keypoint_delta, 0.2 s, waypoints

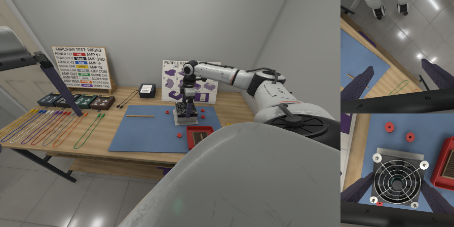R 99 471 549, 0 100 0, 9 0 -100, 119. L -279 186 161, 0 100 0, -69 0 -73, 128. Base. Head -47 43. Camera 549, 0 68 73, 100 0 0

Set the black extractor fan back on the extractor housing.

R500501500499500509501500491 L500500500 B500500500
